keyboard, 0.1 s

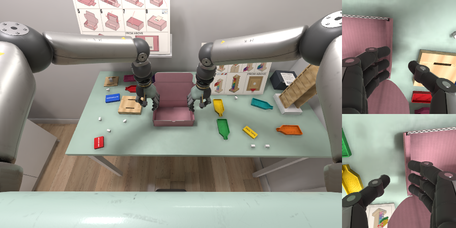R 138 601 452, 0 100 0, -100 0 1, 30, tips 0 -24 144, 23 23 146, 0 23 146, -23 23 146. L -114 590 453, 0 100 -1, -100 0 2, 30, tips 0 25 145, 23 -23 147, 0 -24 146, -23 -23 147. Base. Head 0 56. Camera 1502, 0 83 56, 100 0 0

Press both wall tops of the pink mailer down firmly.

R> d1 f7 L> a1 f5 s1 q1 x1
